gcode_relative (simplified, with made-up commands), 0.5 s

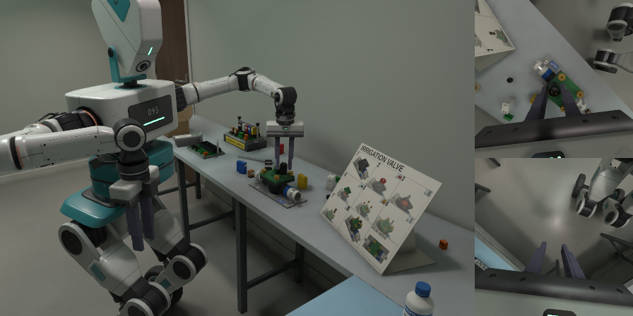R 345 -311 147, 0 0 -100, -17 99 0, 39. L 482 296 127, 0 1 -100, -93 -37 0, 33. Base. Camera 854 -823 616, -42 83 -36, 90 44 -2

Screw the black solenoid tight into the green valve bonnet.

T2 G91 G1 X0.0 Y0.0 Z0.0 A-0.1 B-0.3 C59.1 S32.8
